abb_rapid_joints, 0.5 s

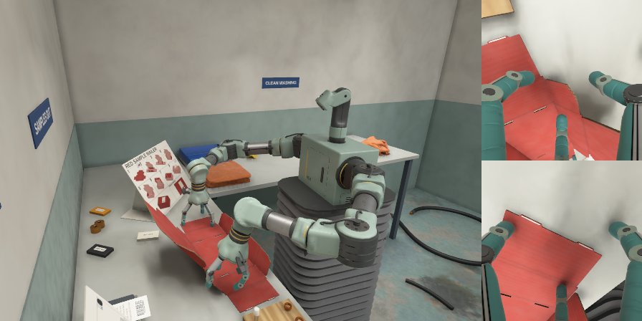R joints 79 37 -85 89 -132 107 8, 538 -210 16, 0 0 -100, -99 -17 0, 132, tips 0 -75 147, 65 38 147, -63 36 147. L joints 88 51 -90 106 -130 88 58, 550 250 77, 31 -9 -95, 85 46 23, 82, tips 0 49 147, 42 -24 147, -42 -24 147. Torso joints 295. Base. Camera 719 945 701, -29 -90 -33, -95 30 2
T_ROB_R: MoveAbsJ [79.2,36.9,-85.0,89.1,-132.2,107.0,8.2], vmax, fine, tool0;
T_ROB_R: g_MoveTo 132.0;
T_ROB_R: Set_thumb [0.0,-75.3,147.0];
T_ROB_R: Set_index [64.7,37.5,146.7];
T_ROB_R: Set_middle [-62.5,35.6,146.9];
T_ROB_L: MoveAbsJ [87.7,50.9,-90.3,105.8,-129.6,87.7,58.0], vmax, fine, tool0;
T_ROB_L: g_MoveTo 81.5;
T_ROB_L: Set_thumb [0.0,48.7,146.8];
T_ROB_L: Set_index [42.3,-24.4,147.0];
T_ROB_L: Set_middle [-42.3,-24.4,147.1];
Set_torso [295.5];
Set_base [0.0,0.0,0.0];

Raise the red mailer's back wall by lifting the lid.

T_ROB_R: MoveAbsJ [78.9,34.5,-86.9,85.5,-133.5,107.0,7.8], vmax, fine, tool0;
T_ROB_R: g_MoveTo 120.5;
T_ROB_R: Set_thumb [0.0,-79.4,145.6];
T_ROB_R: Set_index [64.7,37.4,146.8];
T_ROB_R: Set_middle [-56.5,26.6,149.9];
T_ROB_L: MoveAbsJ [91.6,41.2,-101.0,109.6,-148.1,99.3,66.9], vmax, fine, tool0;
T_ROB_L: g_MoveTo 97.3;
T_ROB_L: Set_thumb [0.0,56.7,146.8];
T_ROB_L: Set_index [49.3,-28.4,147.0];
T_ROB_L: Set_middle [-49.3,-28.3,147.1];
